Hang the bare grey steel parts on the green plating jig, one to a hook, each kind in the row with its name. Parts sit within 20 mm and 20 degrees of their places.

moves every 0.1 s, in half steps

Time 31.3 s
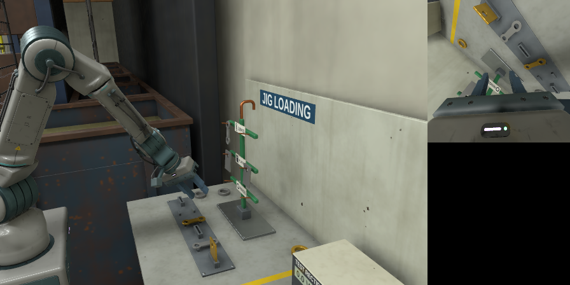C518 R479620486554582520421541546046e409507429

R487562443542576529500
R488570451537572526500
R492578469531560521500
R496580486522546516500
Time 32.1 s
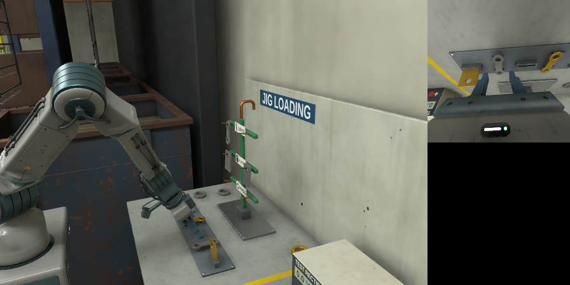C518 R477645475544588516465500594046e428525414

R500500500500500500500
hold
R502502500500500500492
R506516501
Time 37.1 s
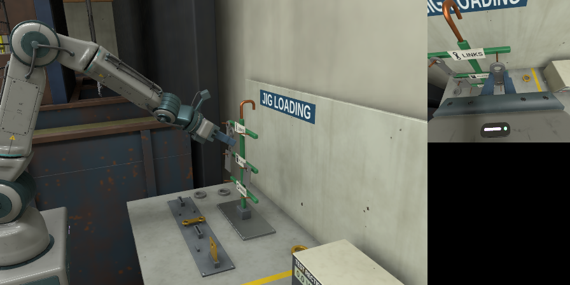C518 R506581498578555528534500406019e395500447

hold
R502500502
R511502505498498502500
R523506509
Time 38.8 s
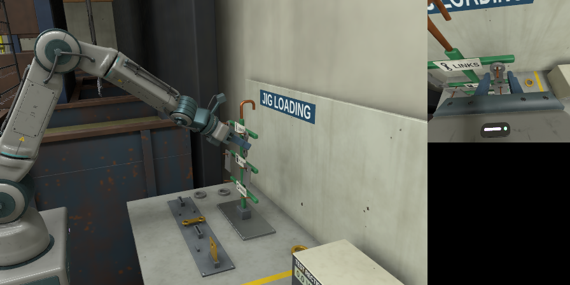C518 R517585502577557528534500406038e404505452

hold
R498500500
hold
R496498498
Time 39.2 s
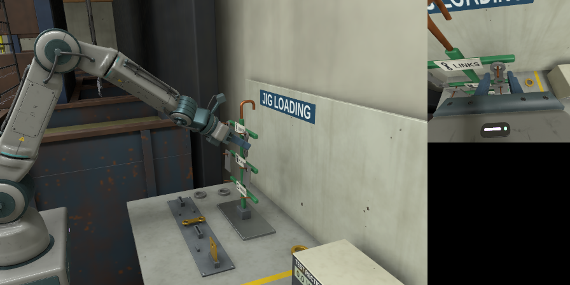C518 R517585502577557528534500406038e404505452

R483492494
R466482488
R445474480
R429476480502502504540
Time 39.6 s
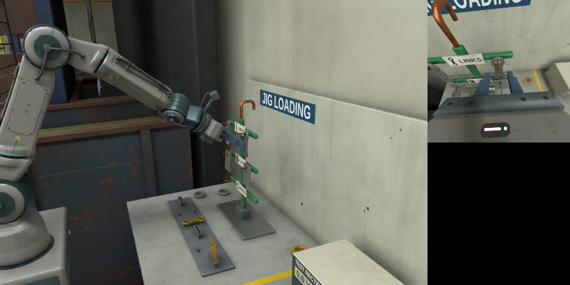C518 R510582500577557528534500406038e398502450

R426500505522516514500
R430530540545532527500
R443554567563544537500
R453562580569552542500e528512519
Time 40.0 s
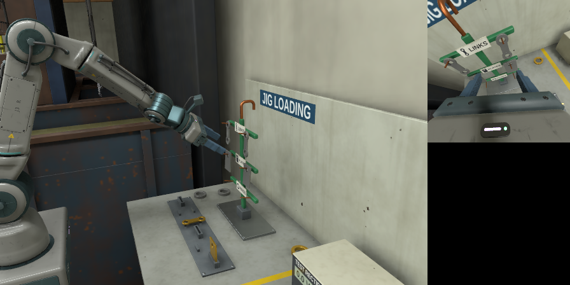C518 R496586506573561530513531406078e391499450

R456566586568556544500e541518523
R456566588568558544500
R456564590566560545500
R458562588564562547500
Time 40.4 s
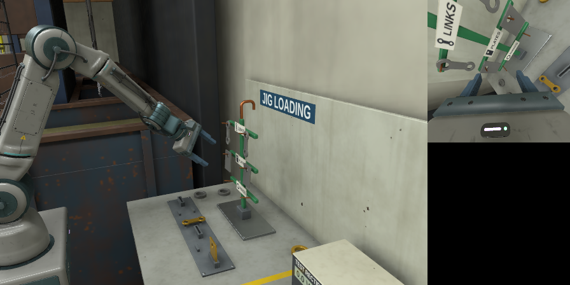C518 R487600524565569532461567437078e400504456

R458562588560564547500
R456564588558566548500
R456564588556568546500
R456564588552570546500
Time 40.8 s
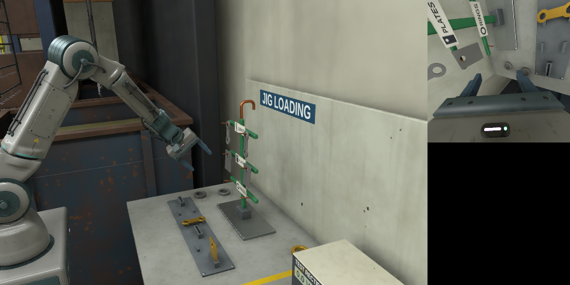C518 R477613543556576533420560495078e409511466

R456564588550572546500
R458564586548574547500
R465570577541570543500
R475576565535564538500
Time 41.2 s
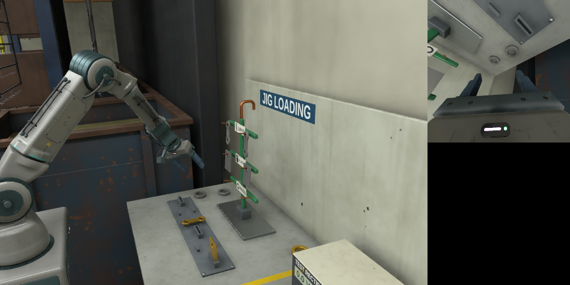C518 R468627560546582533419524554078e415521479

R491584545526550529500
R503584526518534520500
R509570511511522511500
R509548507507514507500
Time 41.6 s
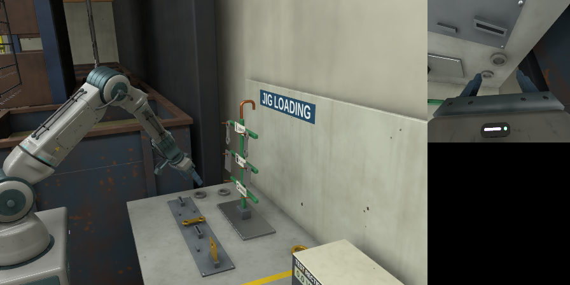C518 R468643567542585532435503576078e419533489

R504524504
hold
hold
hold
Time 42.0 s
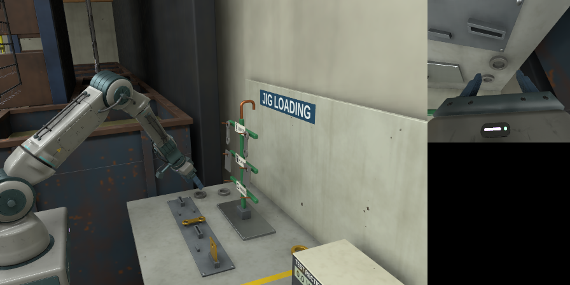C518 R469647567541585532438500579078e420535490

R504516504
R511532509
R516542512
R518542512
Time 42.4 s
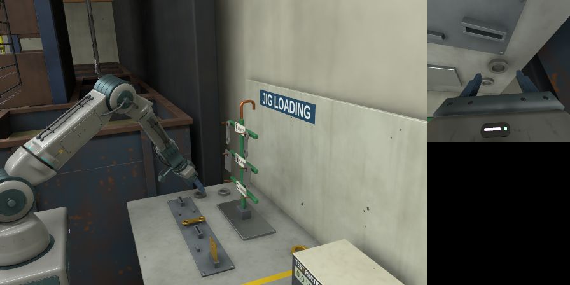C518 R470652569541585532438500578078e422539493

R517536510
R515528508
R509520507
R505512505
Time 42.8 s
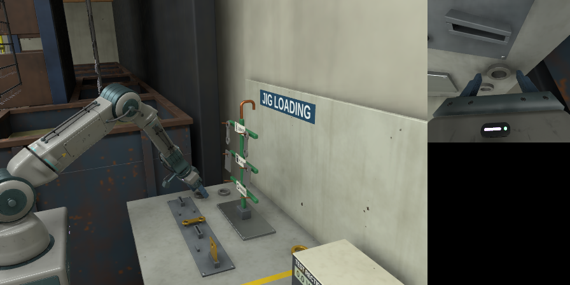C518 R473659571541585532438500579078e424546496

R502506504
hold
hold
hold
R500498500500500500464
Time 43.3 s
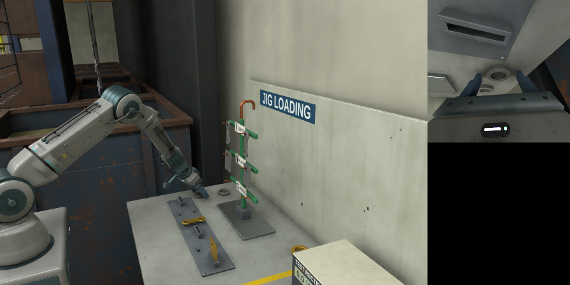C518 R474660571541585532438500578078e424547496

hold
hold
hold
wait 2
R500488500
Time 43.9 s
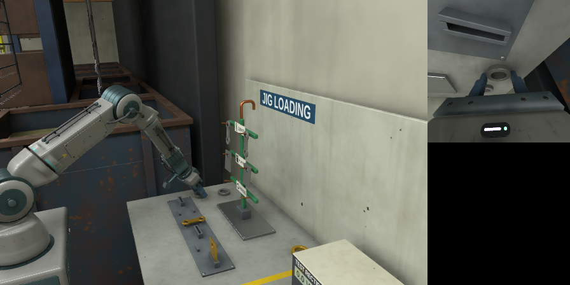C518 R474660571541585532438500578053e424546496

R500472498
R502452498500496498500
R502436496495490495500
R503418492486472484500
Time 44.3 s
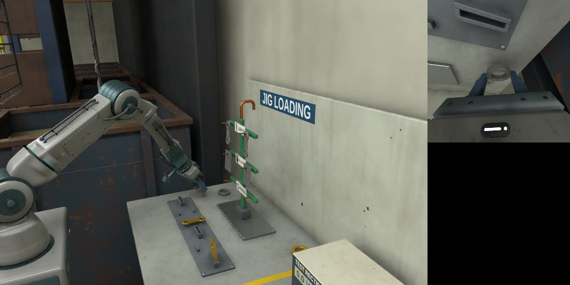C518 R474651571542585532435503576053e424541492

R504404483472448471500
R505402475463430462500
R504412469457424459500
R501432462453424457500
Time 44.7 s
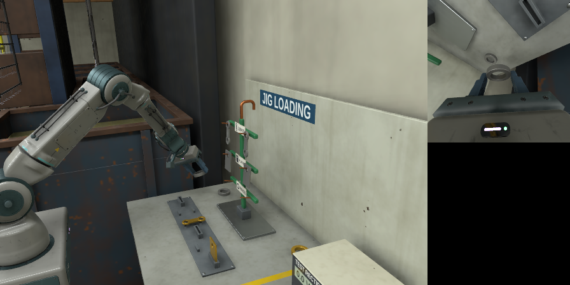C518 R475632566548581533414536537053e421529483

R498456452451426457500
R497480444449426458500
R501494439447428458500
R507500439445430458500
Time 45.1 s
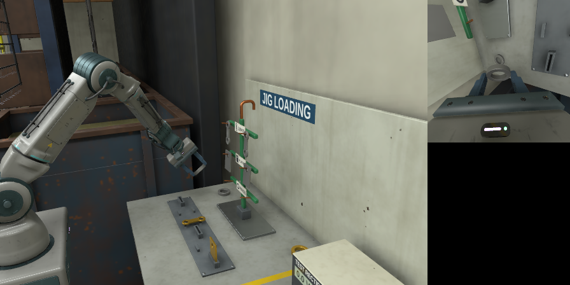C518 R475626555556577532428564473053e416521477

R513502438443432458500
R521504437441434459500
R525504437439434461500
R527502436437436461500
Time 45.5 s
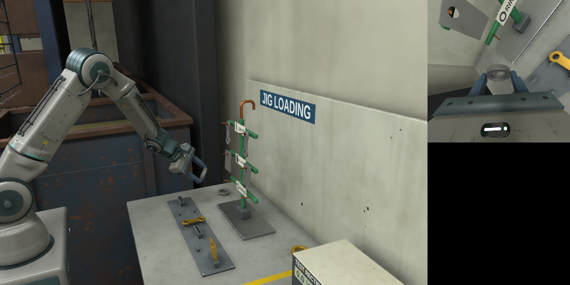C518 R479627542563572530475555421053e413518475

R529500436435438461500
R534506450439444463500
R543514473446454470500
R547520490457466477500
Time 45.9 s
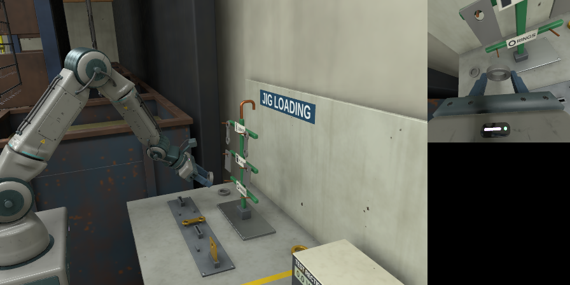C518 R486628532569567527522516404053e412518476

R543518505470476485500
R529512507485486492500
R515504504494494497500
hold
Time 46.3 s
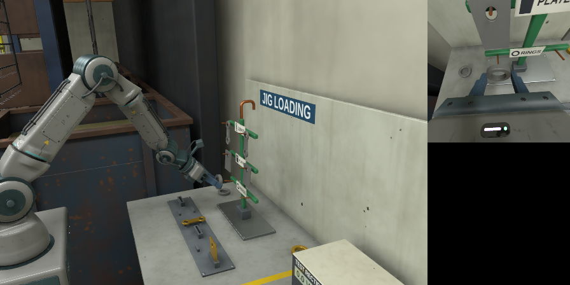C518 R493631533571565526534500406053e414522480

hold
hold
R510504503500500502500
R523508507500500504500
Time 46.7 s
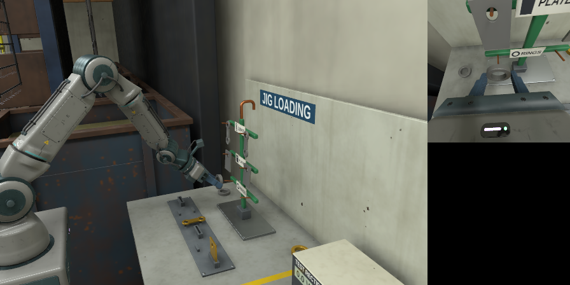C518 R494631533571566526534500406053e415522480

R531510508
R531506508
R527508509500500500500
R523510509
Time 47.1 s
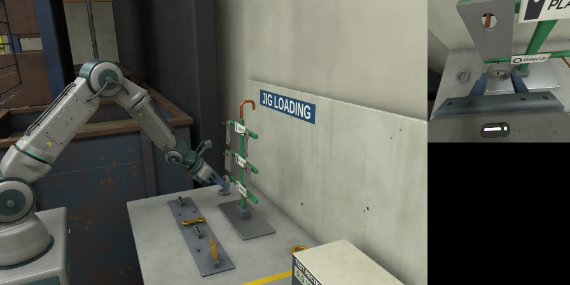C518 R500633535570567526534500406053e417526483

R519514506
R512512503
hold
hold
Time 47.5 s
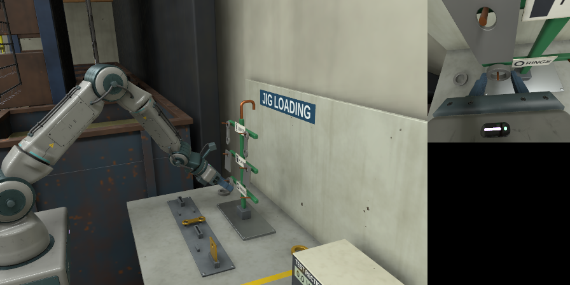C518 R503636536570567526534500406053e419529484

R500500500
hold
R500500500498500500519
hold
hold
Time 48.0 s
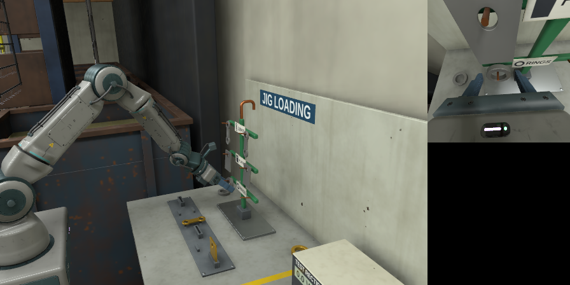C518 R503636536570567525534500406072e419529485

hold
hold
hold
R496498498
R483492494
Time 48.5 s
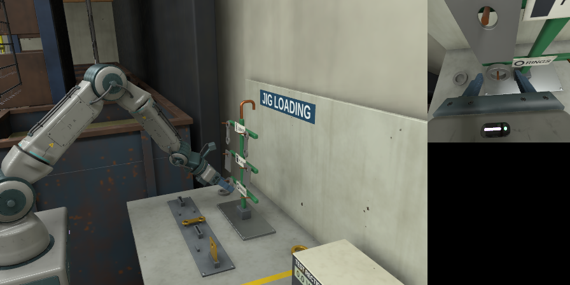C518 R502636536570567525534500406072e419528484

R469484490
R448476482
R435472479504504502506
R431478492519518510500
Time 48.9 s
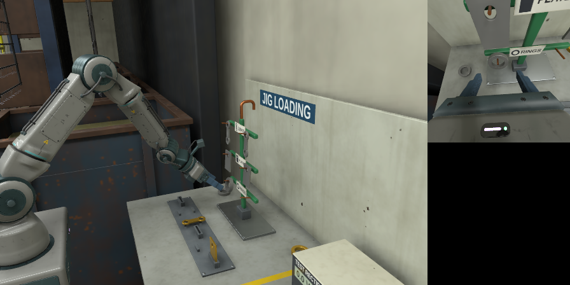C518 R491631533570567525532503405078e413521481

R435488514539534520500
R450496534554550528500
R463498547560560531500e507502495
R470500554563564535500
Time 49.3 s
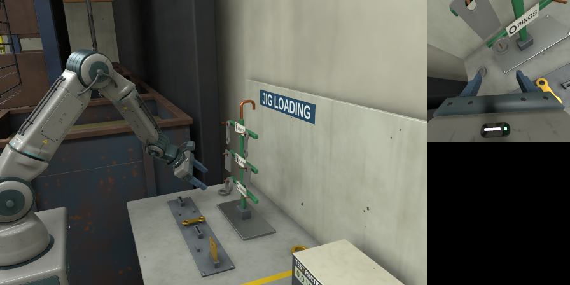C518 R480630540566571526491542410078e412519478

R474500555563564535500
R480500553561564535500
R488498552559566535500
R502498550559568535500
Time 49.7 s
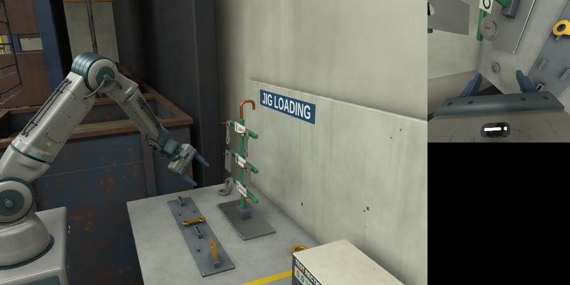C518 R477629551560575528441565451078e414521479

R514500547557568536500
R525500545555570536500
R533500544553570536500
R537500544553572536500
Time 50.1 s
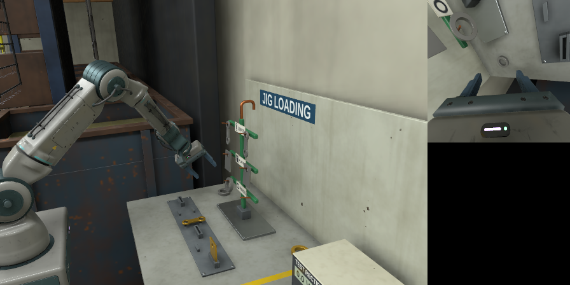C518 R482630561554579529416552514078e420527481

R539502542551572536500
R539516540548572535500
R536536534544570533500
R527560527536560528500
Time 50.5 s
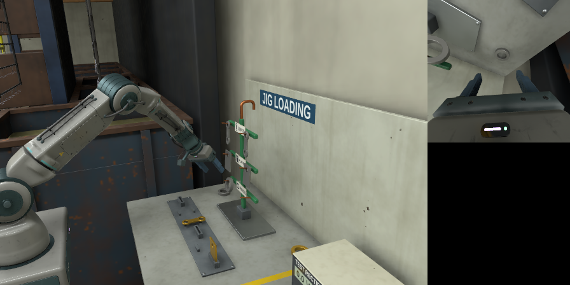C518 R490635569548583529429517568078e427537484

R520574518529548523500
R513566511520532516500
R511546505513522509500
R504522502506510503500
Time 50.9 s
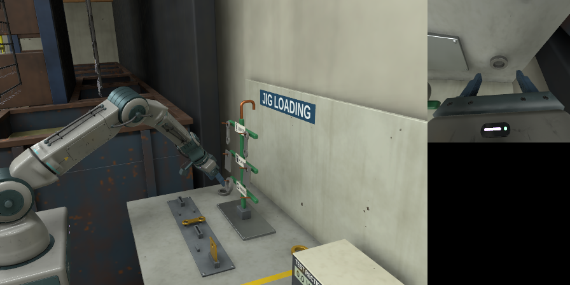C518 R493646571546584530444501583078e431547489

R500508500502504502500
hold
hold
R507514505
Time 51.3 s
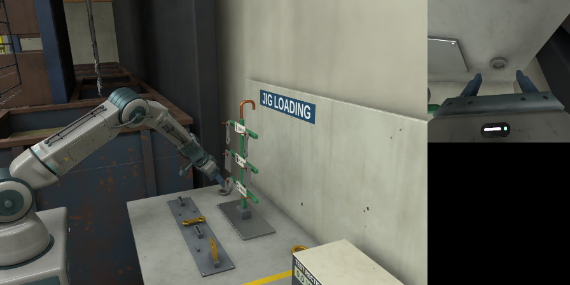C518 R493648571546584530446500584078e431548490

R515530510
R522542514
R522542514
R517536510
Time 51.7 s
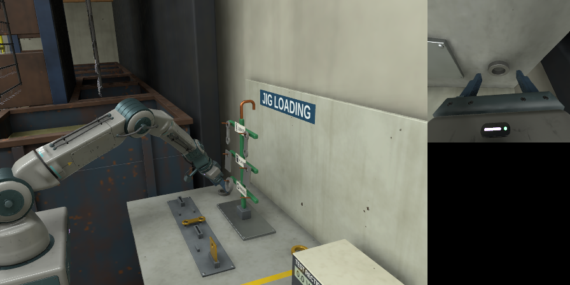C518 R497656574546584529446500584078e433557492

R515528508
R511518507
R509512505
hold
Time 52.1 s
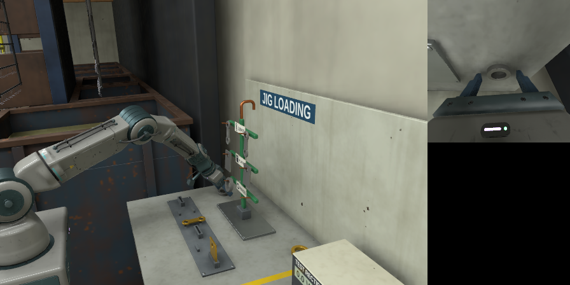C518 R499660575546584529446500584078e435562494

hold
hold
hold
R500500500500500500464
hold
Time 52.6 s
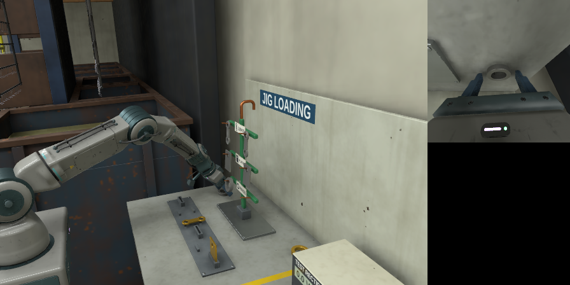C518 R499660575546584530446500584058e435563494

hold
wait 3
R500496500
R500480500
R500460500500498500500
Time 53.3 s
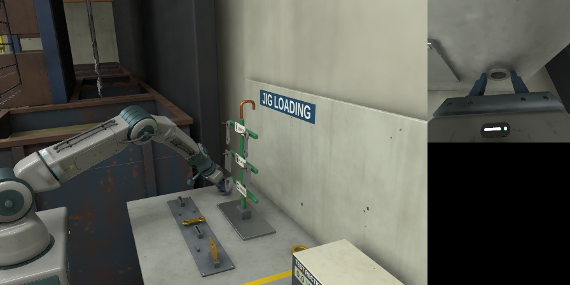C518 R499659575546584529446500584053e435562493

R499440494498494498500
R499428488493488495500
R499410476486476488500
R495398460478460480500
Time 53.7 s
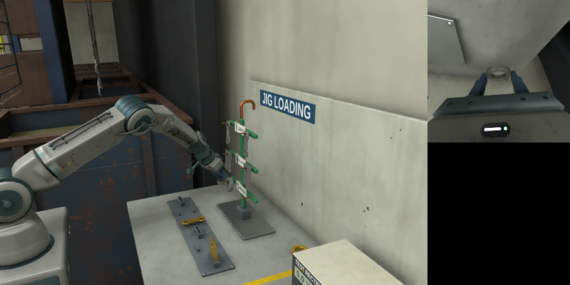C518 R499644573547583530438507578053e434552488

R476398448467444474500
R453414441458434467500
R426448440453428463500
R412478438449424462500
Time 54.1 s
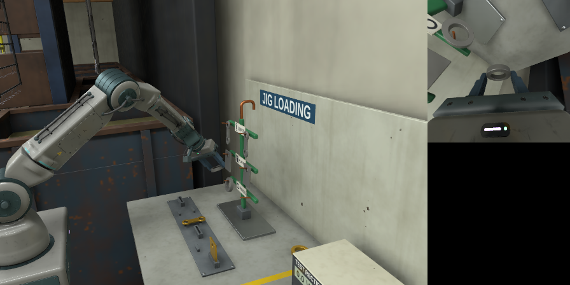C518 R490626561552580530417540537053e426531478

R421496429445424462500
R444502420443426462500
R479504404443428464500
R509504392443428464500
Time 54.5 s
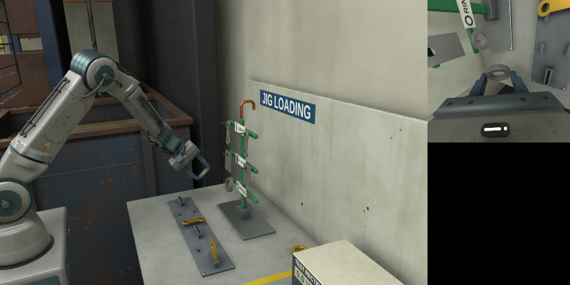C518 R478626545558576529430565471053e415518473

R533502383441430465500
R542504380439432465500
R546502380437434463500
R548502380437434463500
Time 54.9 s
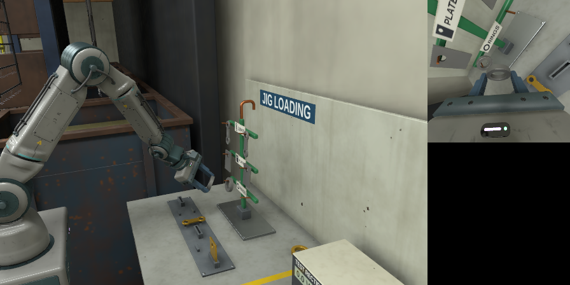C518 R487627520563572528475553419053e415514463

R547500384437436465500
R545504390438442469500
R549510424449452474500
R553518457461464480500
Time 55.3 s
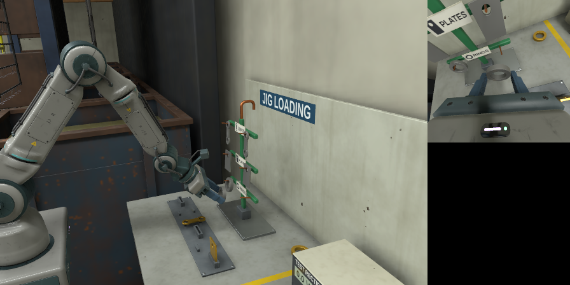C518 R497628498568568526522514404053e417514455

R551520488474478487500
R539516505485488492500
R521508510
hold
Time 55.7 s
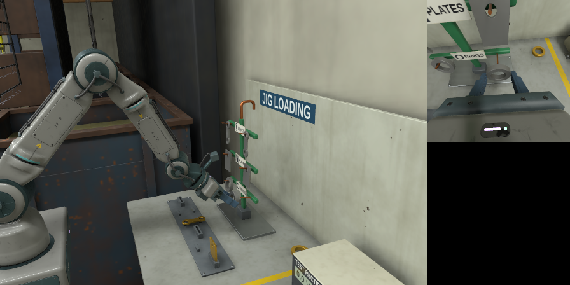C518 R505631498570567525534500406053e422518458

R500498500500500500500
hold
R500500502
R513502505502500498500
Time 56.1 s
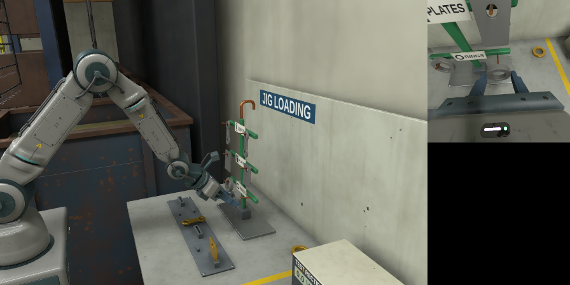C518 R505631498570567525534500406053e422518458

R525504509502498496500
R533506510502498496500
R532508512
R527508511
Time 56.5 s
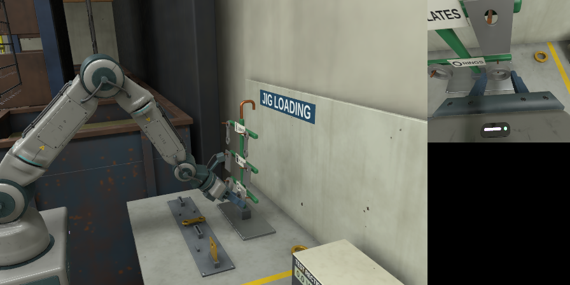C518 R511633500571565526535500406053e426522458

R523510509
R519512506
R512514503
R506508501
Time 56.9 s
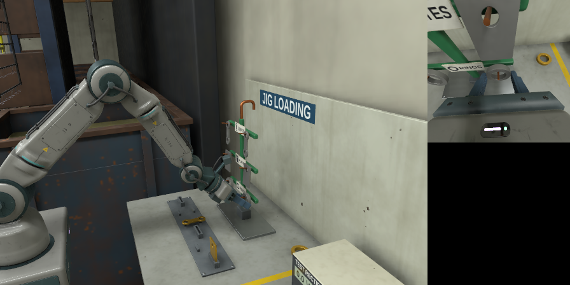C518 R515636501571565526535500406053e429525460

hold
hold
hold
R498500500500500500519
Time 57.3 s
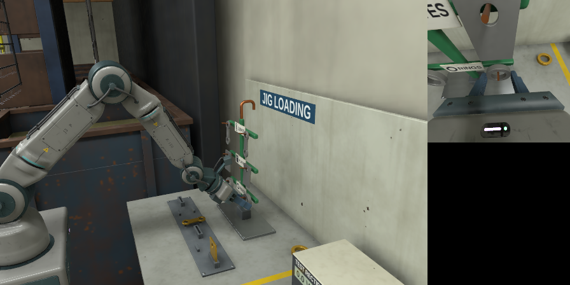C518 R516636501571565526535500406053e430526460

hold
hold
hold
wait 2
R492496497
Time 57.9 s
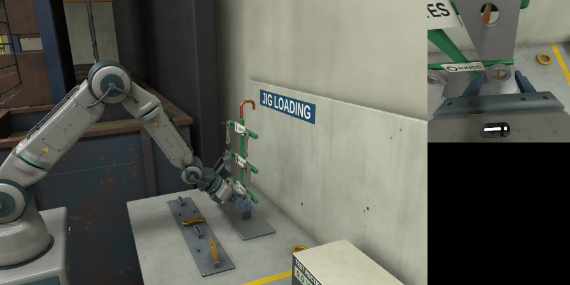C518 R515636501571565526535500406072e429526460

R479488490
R462476484500500500538
R445468480
R433458478498500504500
